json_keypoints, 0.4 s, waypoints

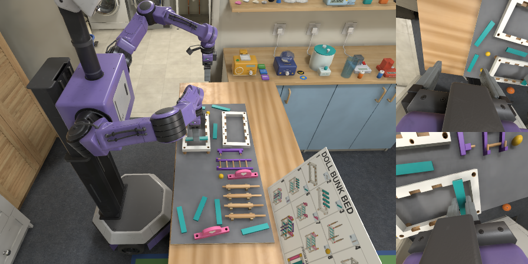R 423 -20 72, 5 -22 -97, -1 -98 22, 19. L 481 319 190, 0 0 -100, 0 -100 0, 94. Base. Camera 434 -801 926, 0 69 -72, 100 -1 -1
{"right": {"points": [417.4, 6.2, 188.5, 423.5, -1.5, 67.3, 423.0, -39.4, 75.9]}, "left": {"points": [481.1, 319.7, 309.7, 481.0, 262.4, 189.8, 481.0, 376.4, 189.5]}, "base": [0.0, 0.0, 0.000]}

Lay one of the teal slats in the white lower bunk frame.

{"right": {"points": [417.4, 4.3, 184.8, 423.3, -12.4, 65.7, 423.0, -32.3, 70.2]}, "left": {"points": [480.9, 320.2, 309.3, 480.8, 262.9, 189.5, 480.8, 376.9, 189.2]}, "base": [0.1, 0.0, 0.000]}
